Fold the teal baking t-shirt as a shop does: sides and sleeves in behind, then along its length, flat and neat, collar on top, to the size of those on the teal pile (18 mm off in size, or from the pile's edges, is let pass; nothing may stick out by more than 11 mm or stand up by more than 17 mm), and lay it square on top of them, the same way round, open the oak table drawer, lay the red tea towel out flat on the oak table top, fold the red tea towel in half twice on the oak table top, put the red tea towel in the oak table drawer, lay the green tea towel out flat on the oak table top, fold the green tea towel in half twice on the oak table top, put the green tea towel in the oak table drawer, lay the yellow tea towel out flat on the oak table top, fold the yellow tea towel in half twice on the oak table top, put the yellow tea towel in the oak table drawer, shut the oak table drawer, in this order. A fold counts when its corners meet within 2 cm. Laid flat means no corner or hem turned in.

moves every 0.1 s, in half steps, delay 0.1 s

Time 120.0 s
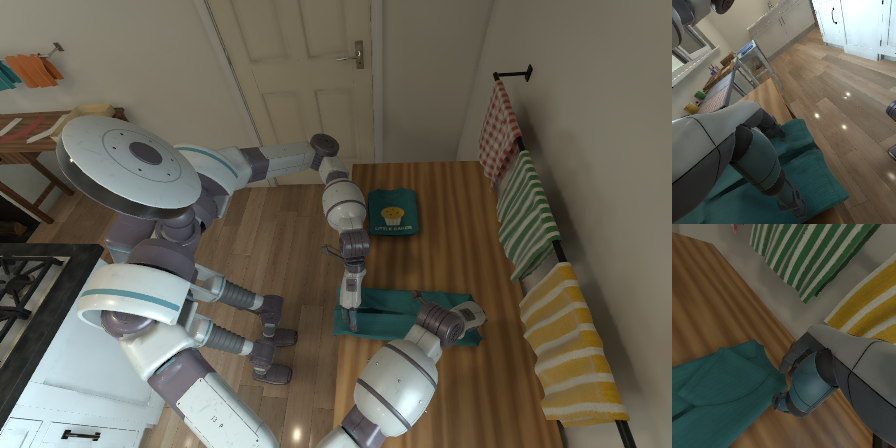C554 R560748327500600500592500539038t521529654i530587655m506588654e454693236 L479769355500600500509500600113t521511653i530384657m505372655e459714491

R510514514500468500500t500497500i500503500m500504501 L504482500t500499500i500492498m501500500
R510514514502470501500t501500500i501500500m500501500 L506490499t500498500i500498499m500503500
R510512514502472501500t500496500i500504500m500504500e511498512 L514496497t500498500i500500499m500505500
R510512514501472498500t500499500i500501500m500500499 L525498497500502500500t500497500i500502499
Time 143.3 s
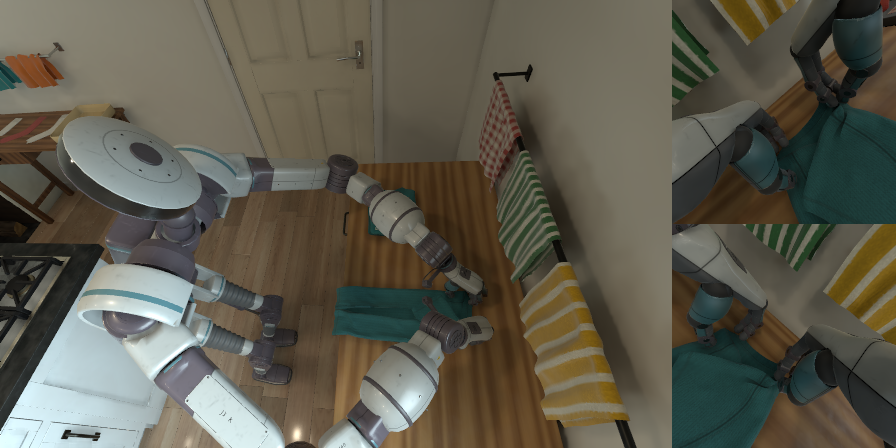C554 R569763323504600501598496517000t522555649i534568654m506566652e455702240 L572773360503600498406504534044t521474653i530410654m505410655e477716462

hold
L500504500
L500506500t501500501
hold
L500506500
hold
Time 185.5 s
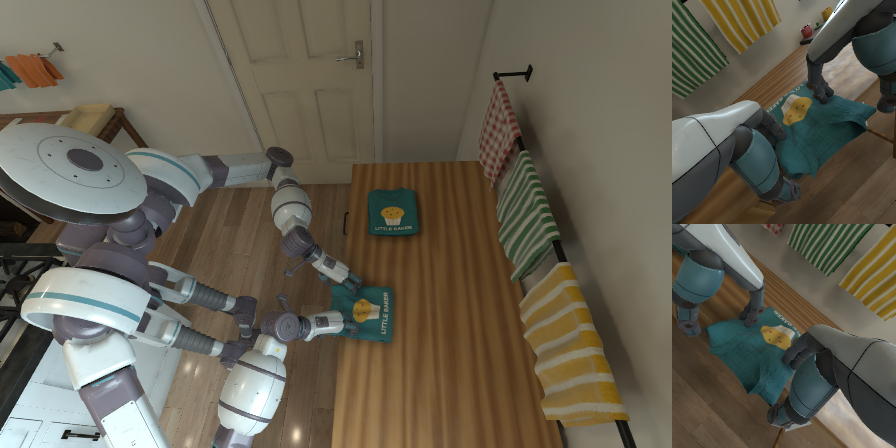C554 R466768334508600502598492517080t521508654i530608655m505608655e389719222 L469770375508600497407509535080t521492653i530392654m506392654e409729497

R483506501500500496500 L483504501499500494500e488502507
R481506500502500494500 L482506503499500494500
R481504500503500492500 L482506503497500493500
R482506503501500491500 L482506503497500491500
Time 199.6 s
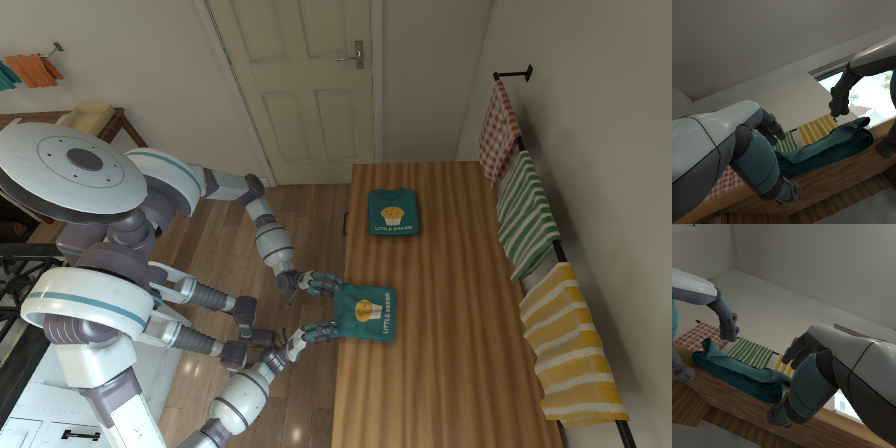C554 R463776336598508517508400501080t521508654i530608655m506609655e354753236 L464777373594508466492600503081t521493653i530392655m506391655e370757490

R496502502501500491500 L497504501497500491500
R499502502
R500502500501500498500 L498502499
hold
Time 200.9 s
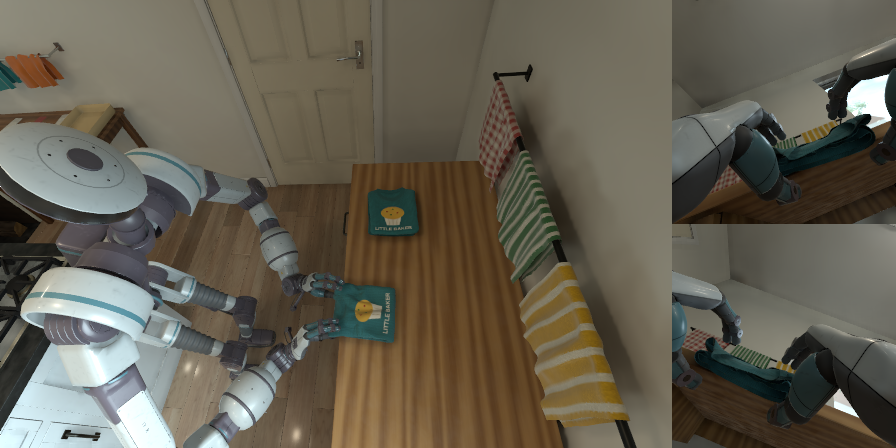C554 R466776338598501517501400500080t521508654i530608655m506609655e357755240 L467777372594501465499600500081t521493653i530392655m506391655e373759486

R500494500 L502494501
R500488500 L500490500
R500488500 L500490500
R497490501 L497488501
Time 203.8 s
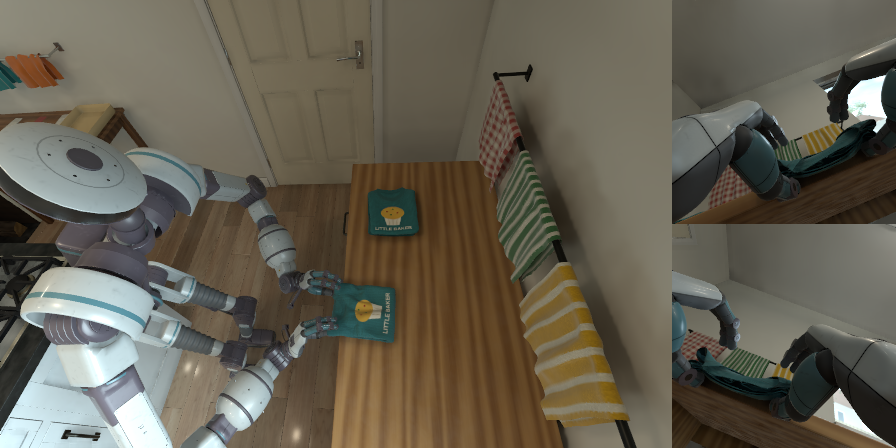C554 R464771338598501517501400500057t522521653i530597654m506599654e356754238 L466772373594501465499600500061t521487653i530408654m506403654e372758488

R499504502t500508500i500495500m500498500 L500500500t501481498i500506499m500506500
R499504502t500501500i500497500m500497500 L500500500i500504500m500504500
R500504500t500503500i500495500m500494500 L500500500t501480498i500506499m500505500
R498504499t500503500i500495500m500495500 L500500500t501482498i500504500
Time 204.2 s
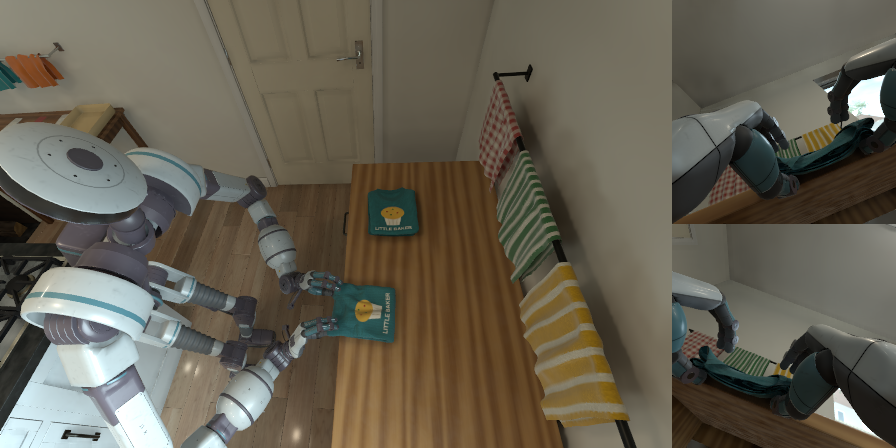C554 R464772338598501517501400500050t522524653i530593654m506596655e356754238 L466773373594501465499600500049t522482653i530416653m506410653e372758488

R498506499m500495500 L500500500t501480498i500505500m500504500
R500506500t500504500i500496500m500495500 L501502498m500503500
R500504500t499504500i500496500m500495500 L501502498t501479496i500504499m500504499
R500504500t499504500i500496500m500495500 L501500498t501481497m500504500
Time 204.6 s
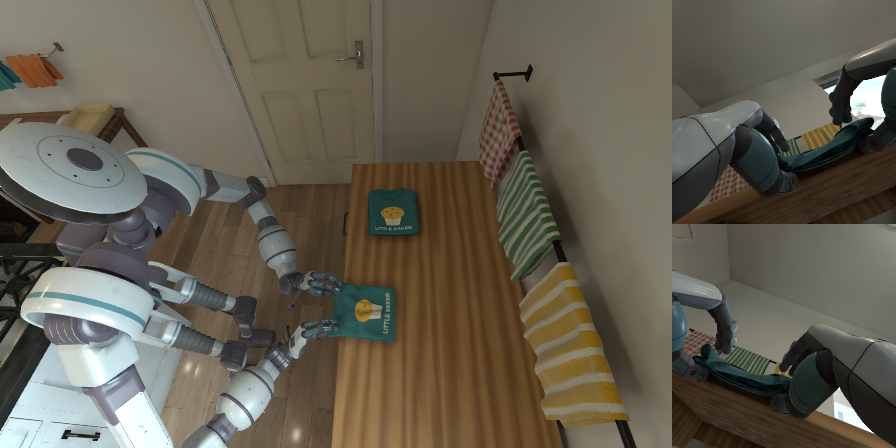C554 R464773338598501517501400500040t522527653i530588654m506589655e356754239 L465775373594501465499600500038t522477653i530422653m506415653e372758488

R497506501t500504500i500496500m500495500 L500500500t501480496i500504499m500504499
R497504501t500504500i500496500m500495500 L500500500t501482497i500502500m500502500
R500504500t500504500i500496500m500496500 L500502500t501480496i500503500m500503500
R500504500t500503499i500498499m500499499 L500502500t501479496i500504500m500503500
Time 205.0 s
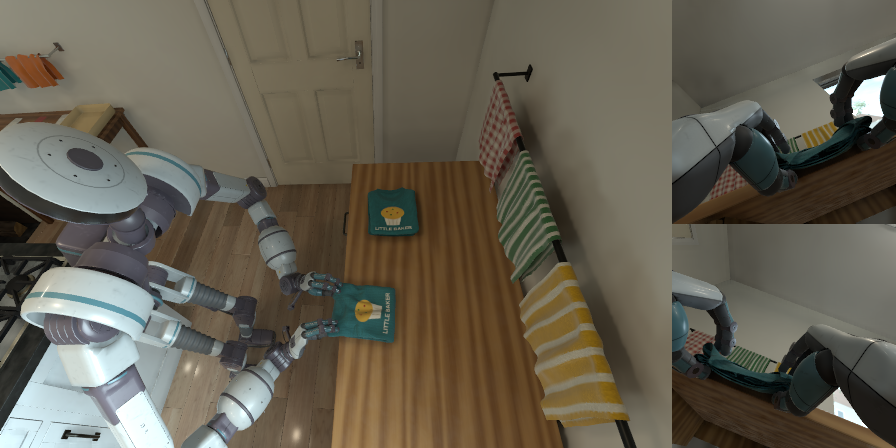C554 R464774338598501517501400500032t521531653i530583654m506583655e356755239 L466775373594501465499600500031t522474653i530426652m506419653e372758487

R500504500t501511498i500494499m500496499 Lt501479496m500504500
R497504501t501517495i500490497m500494498 L500500500t501479495i500504499m500503499
Rt501517495i500490497m500494498 Lt501479495i500504499m500504499
R500502500t501512497i500492498m500495499 L501498498t501479495i500504499
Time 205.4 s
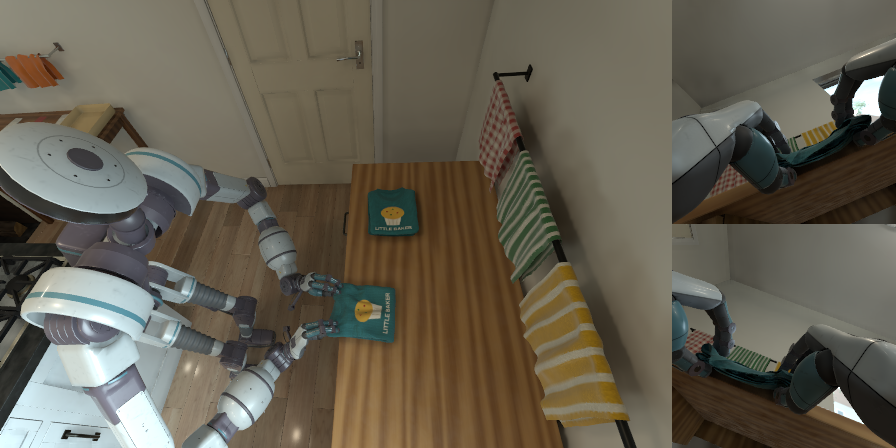C554 R464775338598501517501400500016t522541651i530576653m506579654e356755239 L466777373594501465499600500023t522470653i530430652m506423653e372759487

R500502500
Ri500495499m500497500 L500496500t501479495i500502500m500502500
R498502499t500507498i500493498m500496499 L500496500i500502500
Rt500508498m500495499 L500498500i500502500m500502500
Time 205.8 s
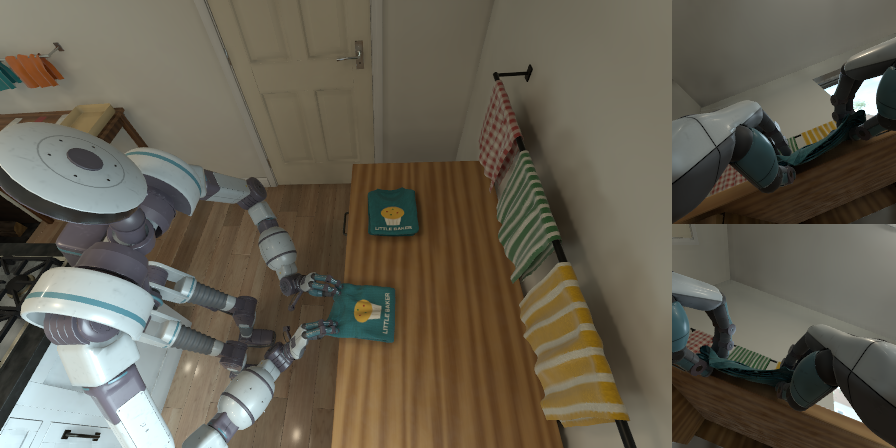C554 R464775338598501517501400500006t523548650i530573653m506575653e356755240 L466777373594501465499600500018t522468653i530433651m506426652e372759487

R500502500i499492498 Lt502479495i500503500m500502500
Rt501509497 Lt502479495m500503500
Rt501510497i500491498m500495499 Lt502479495i500503499
Lt501478495i500504499m500503500
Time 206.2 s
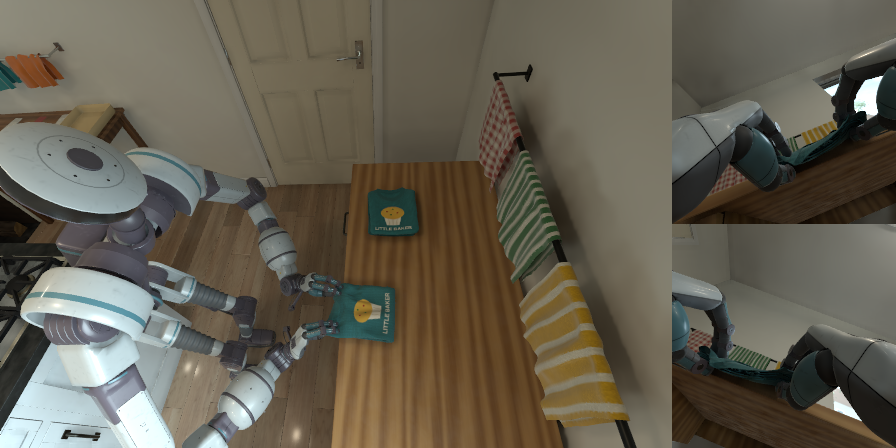C554 R464776338598501517501400500005t522547651i529572653m506574653e356755240 L465777373594501465499600500014t522466653i530435652m506429652e372759487

Lt501477494m500503500
Rt501512496i499491497m500495498 Li500504499
Lt502476493i500505498m500503499
Ri499490497m500495498 Lm500503499
Lm500503499
Li499504499
Rm501494498
Lt502475493m500503499
Li500505498
Rt501513496
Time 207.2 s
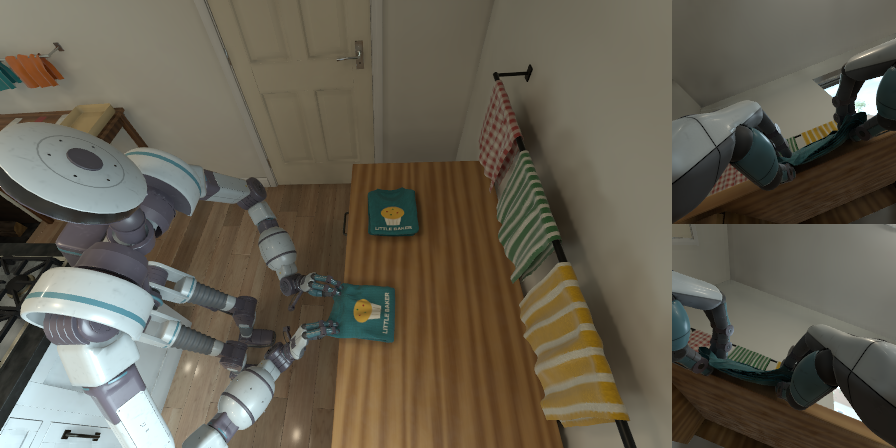C554 R464776338598501517501400500004t522547651i529571654m506572654e356755240 L465777373594501465499600500011t522466654i530437652m506432653e372759487

Lm500503499
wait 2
Ri500489497 L500498500t502474493
L497498501
Rt501514496i500489496m500494498
L496498500i500505498m500504499
hold
Rt501515495i500489496m500493497 L494498501t502474493
hold
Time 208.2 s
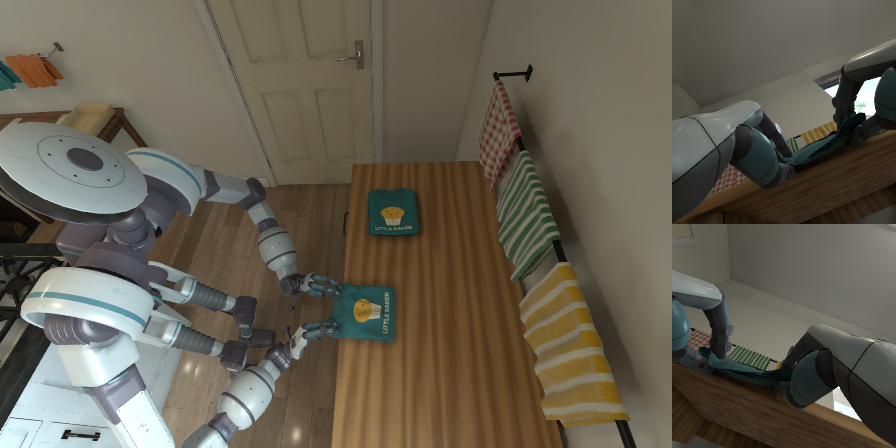C554 R464776338598501517501400500004t522547652i530571654m506572655e356755240 L465777373594501465499600500011t521465654i530437652m506432653e372759486

Li499506498
Ri499488496 Lm501504498
Lt502474492
Li500506498
Lt502477493m500504499
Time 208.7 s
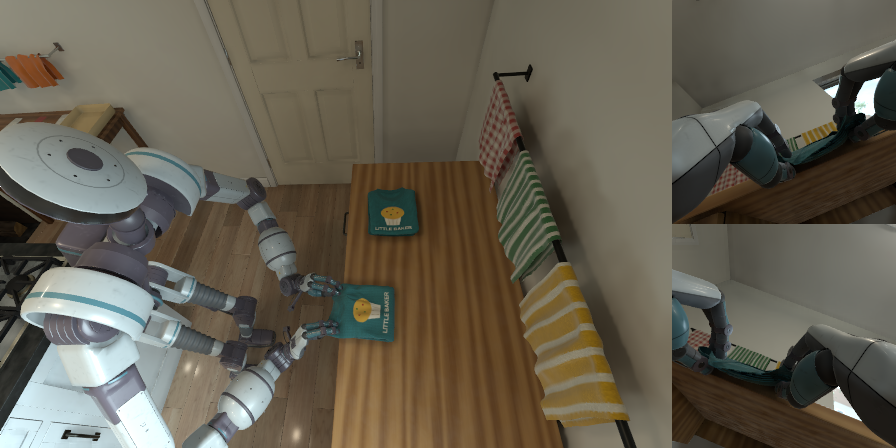C554 R464776338598501517501400500004t522547652i530571654m505572654e356755240 L465777373594501465499600500007t521462654i529437652m506432653e371759487

R500502500
Li500510496
Li500511496m500505498
hold
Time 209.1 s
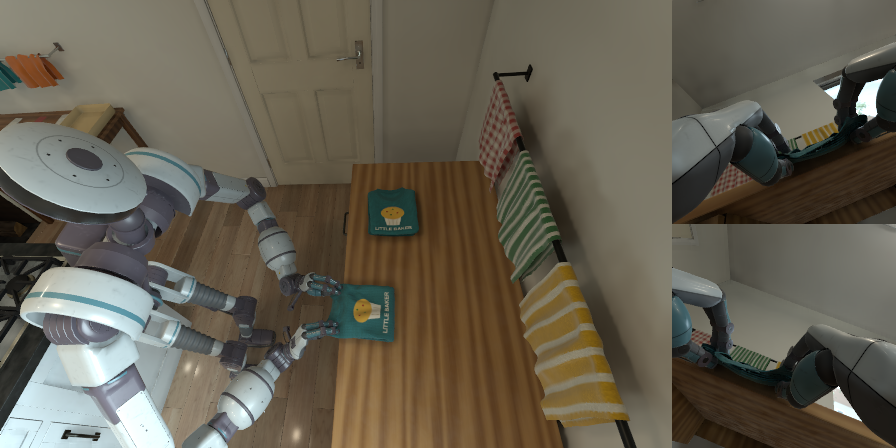C554 R464776338598500517500400500004t522547652i530571655m505572654e356755240 L464777373594500465500600500004t522457653i530433654m506432654e371759487

hold
R500496500501500503500 L500498500501500503500
R500492500498500506500 L500492500501500506500
R500484500497500508500 L500486500505498508500
R500478500498500511500 L502480501505498510500
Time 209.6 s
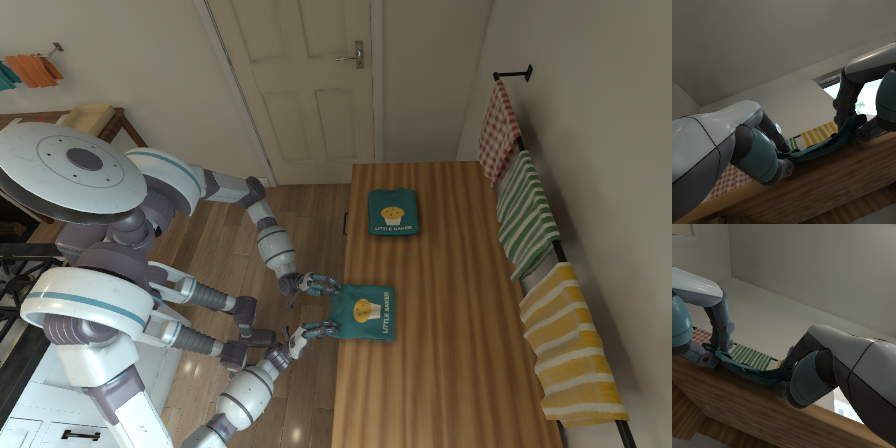C554 R464774338598504517504400501004t522547652i530571655m505571654e355754238 L464775373594504466496600502003t522457653i530434654m506433653e371758488

R501474498499502513500 L502472501504500512500
R501470498499500513500 L501468503504500512500
R504466500496500517500 L502466501505500518500
R508462498496500521500e498474470 L507460500508500522500
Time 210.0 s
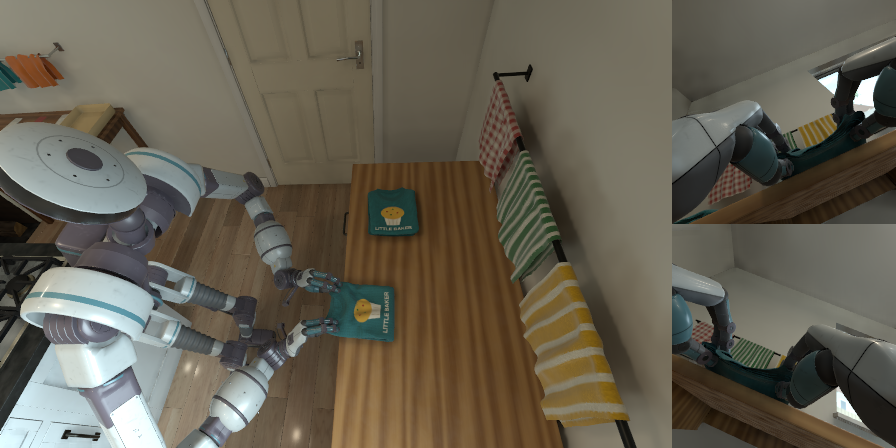C554 R464769338598513517513401502004t522547652i530571654m506571654e354752235 L465771373593513467488599505003t522457653i530434654m506433653e369756492

R513456499497500524500 L513456499508500522500
R516454498495500523500 L516454498508500522500
R517454499495498523500 L519454500508500522500e510478521
R520454499496498521500 L520454499508500522500
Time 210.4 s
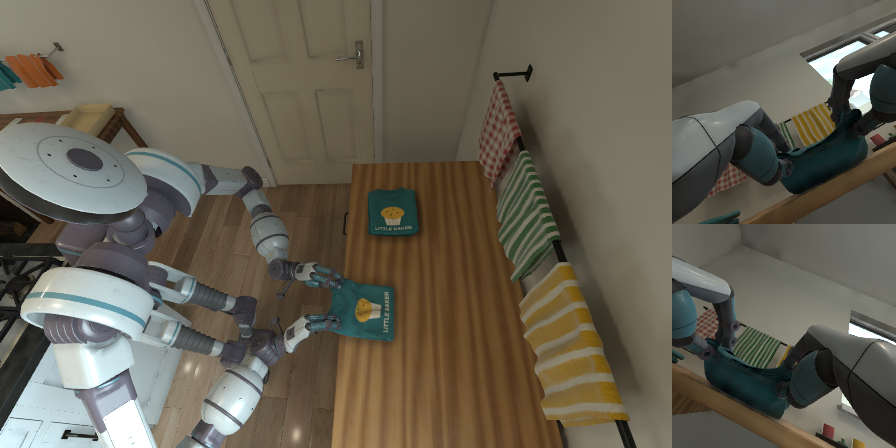C554 R467761338594531515530405505004t522546652i530571654m506571654e354747229 L468762373590530468472595510003t522457653i530434654m506433653e368752497

R523456498498500522500m501493498 L523454498508500522500
R524456499498500522500 L525454497508500522500
R527454498496500521500t501516495e532474483 L528452497508502522500
R531454496496500521500m500494497e541470484 L528452497508500522500
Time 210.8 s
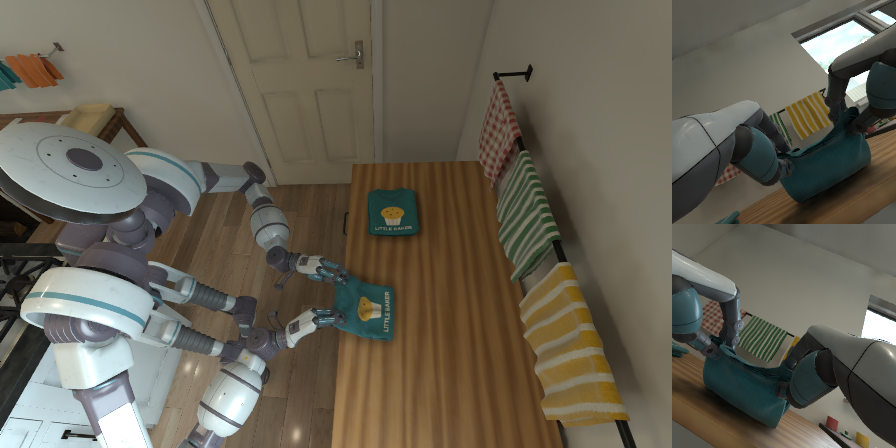C554 R473751337587548514547412508004t523546653i530570654m506570655e359741225 L474752372583548470455588516003t522457653i530434654m506433653e375747500

R531456496496500521500t501517494i499488496m500494497e545470486 L531454496508500522500
R532456499496500521500 L533456497508500522500
R533456497496498521500 L533456497507500519500e564464503
R534456498496498521500t501518494m500494497 L533456497507500519500e568462501
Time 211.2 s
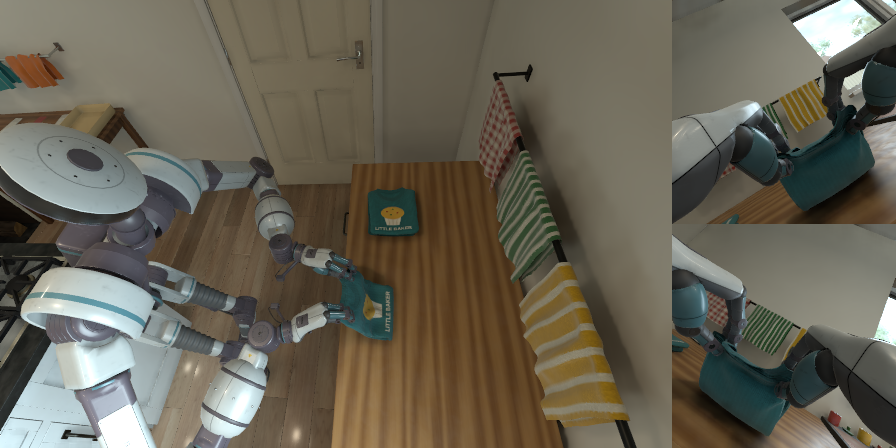C554 R479742337578561513561421510004t522546653i529570655m506570654e369734223 L480743371575561473443579521003t522457653i530434654m506433653e387741500

R535458497496500521500 L535458497508502522500
R538464496496500521500 L538460496508502522500
R540462497497500519500 L541458495507500519500
R540464497497500519500 L539462494507500519500
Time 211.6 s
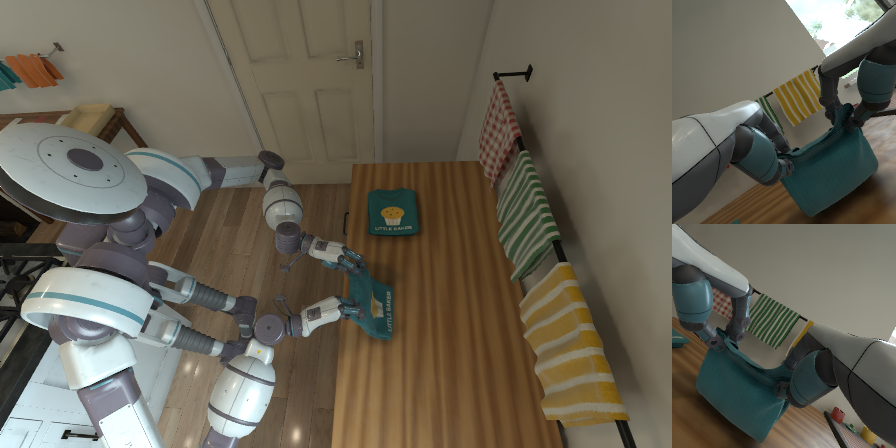C554 R486735336569572511571430512003t522545653i529570654m505569654e378729222 L487735371566571476433570525003t522457653i530434654m506433653e398736500

R541464495497500519500e557456501 L539462494507500519500
R538462496497500519500m501494498e557452501 L540460497507500519500
R535460497497500519500i500488496 L535460497506500520500
R530460498497500519500 L531458496506500520500e556454486
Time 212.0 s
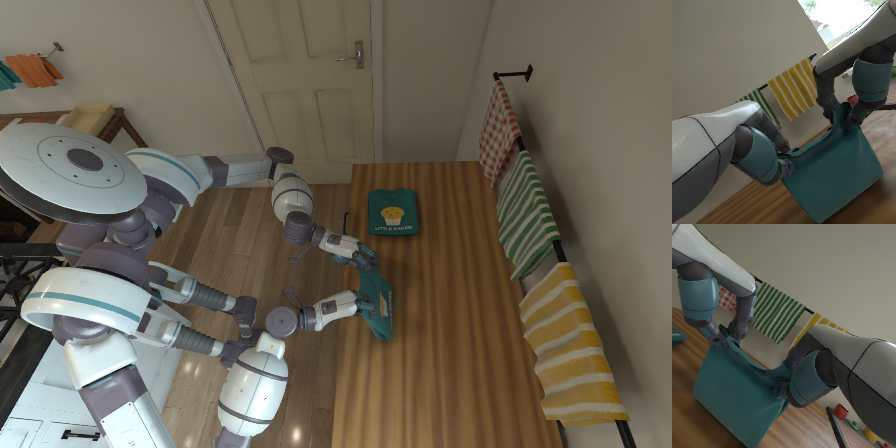C554 R494728335558581510580441513003t522545653i529570654m506569654e390720223 L496728370556581480424559528003t522457653i530434654m506433653e411728496

R525458497495500518500 L525456497505500518500e552454486
R523456498496500517500i500488495m500493497 L521454497505500515500
R520456499497500515500 L518456497506500513500
R517452499497500515500t501519493 L517452499506500513500
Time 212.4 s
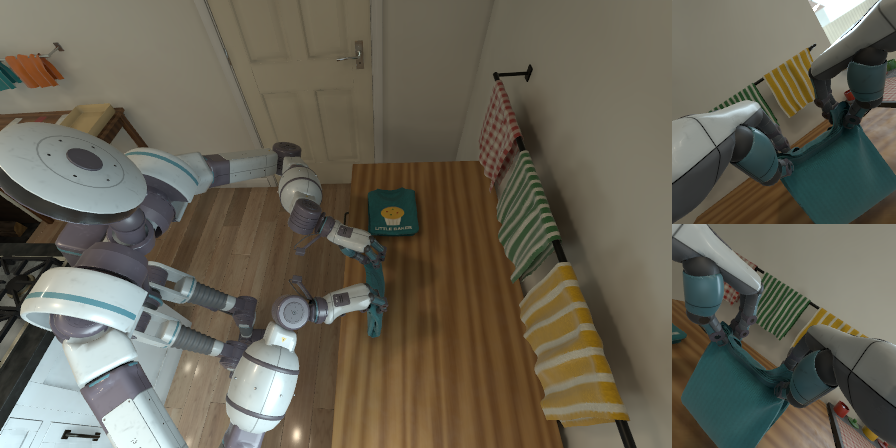C554 R500718335546589508587454514003t522545653i530569654m506569654e402710225 L501718369544588484417547530003t522457653i530434654m506433653e424718492

R514456500499500513500 L513456499506502513500
R512462500498500511500 L511462498504500512500
R507472500497498508500e521472504 L507470500503500509500
R504478498498500506500 L503478499501500506500
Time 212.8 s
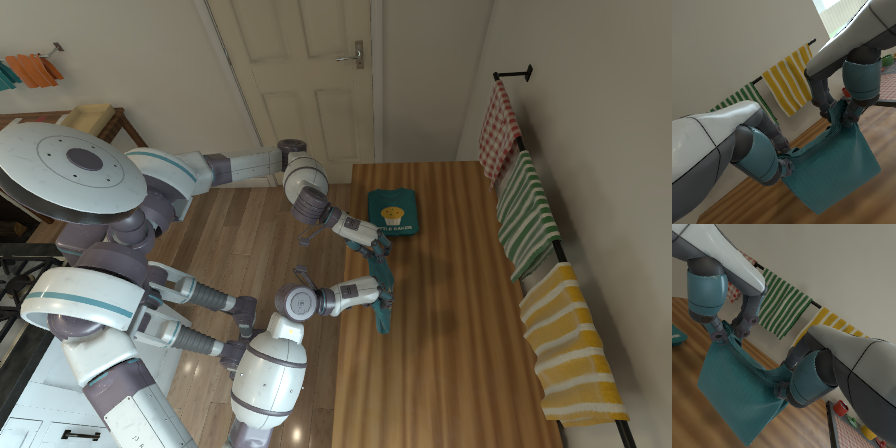C554 R502710335538592507591461516003t522545653i530569654m505568654e408703227 L503710369536592487413539532003t522457653i530434654m506433653e431712488

R501488498 L503488499501500503500
R500496500499500502500
hold
hold
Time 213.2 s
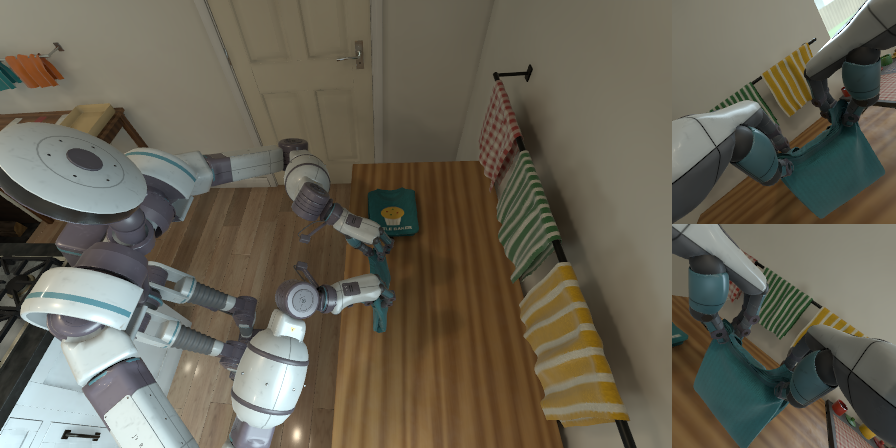C554 R502708335537593506592463516003t522545653i530569654m505568654e409702227 L504709369535593487413537532003t522457653i530434654m506433653e432711488

hold
hold
hold
hold
